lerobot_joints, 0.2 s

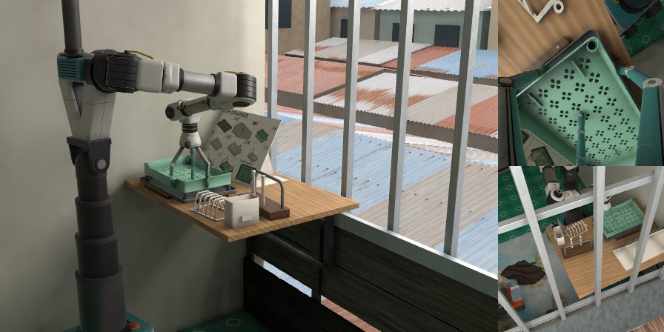R joints 80 25 -108 117 69 -73 -9, 448 44 56, 2 1 -100, -25 97 1, 134, tips 0 -72 200, 62 37 200, -65 38 200. Torso joints 432. Base. Camera -1052 -1757 751, 69 68 -26, 70 -71 0
{"j1.pos": 79.9, "j2.pos": 25.4, "j3.pos": -108.0, "j4.pos": 116.7, "j5.pos": 69.4, "j6.pos": -72.5, "j7.pos": -8.8, "grip.pos": 76, "thumb_x.pos": 0.0, "thumb_y.pos": -72.2, "thumb_z.pos": 199.8, "index_x.pos": 62.2, "index_y.pos": 37.2, "index_z.pos": 200.3, "middle_x.pos": -64.6, "middle_y.pos": 38.4, "middle_z.pos": 200.1, "t1.pos": 432.1, "forward.pos": 0.0, "left.pos": 0.0, "turn_left.pos": 0.0}

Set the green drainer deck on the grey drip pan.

{"j1.pos": 79.5, "j2.pos": 25.2, "j3.pos": -109.4, "j4.pos": 116.0, "j5.pos": 68.1, "j6.pos": -70.8, "j7.pos": -8.5, "grip.pos": 68, "thumb_x.pos": -2.0, "thumb_y.pos": -50.4, "thumb_z.pos": 200.8, "index_x.pos": 36.1, "index_y.pos": 23.2, "index_z.pos": 201.4, "middle_x.pos": -33.4, "middle_y.pos": 18.0, "middle_z.pos": 201.0, "t1.pos": 431.9, "forward.pos": 0.0, "left.pos": -0.2, "turn_left.pos": 0.0}
